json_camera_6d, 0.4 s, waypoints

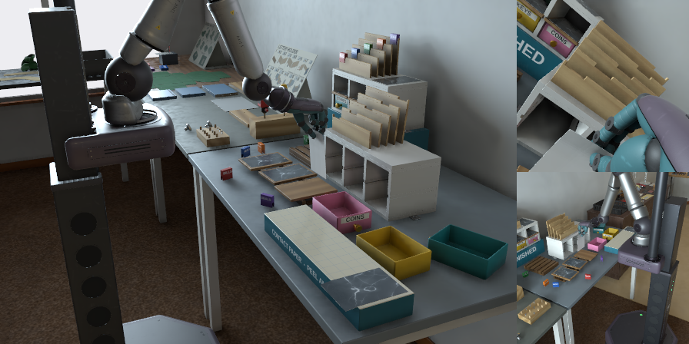R 160 -110 1491, 34 82 46, 86 -47 19, 0, tips 15 40 124, 23 52 126, 6 52 124, -10 43 56, -22 41 51. Base. Camera 630, -3 -93 -36
{"arm": {"position": [0.160, -0.110, 1.491], "rotation": [-0.372, -0.331, 0.867, 0.863, -0.467, 0.192], "gripper": 0.000, "thumb": [0.015, 0.040, 0.124], "index": [0.023, 0.052, 0.126], "middle": [0.006, 0.052, 0.124], "ring": [-0.010, 0.043, 0.056], "little": [-0.022, 0.041, 0.051]}, "base": [0.000, 0.000, 0.000]}

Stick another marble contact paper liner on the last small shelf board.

{"arm": {"position": [0.114, -0.015, 1.508], "rotation": [-0.378, -0.338, 0.862, 0.918, -0.255, 0.303], "gripper": 0.000, "thumb": [0.016, 0.048, 0.121], "index": [0.023, 0.048, 0.125], "middle": [0.006, 0.049, 0.123], "ring": [-0.010, 0.043, 0.056], "little": [-0.022, 0.042, 0.051]}, "base": [0.000, 0.000, 0.000]}
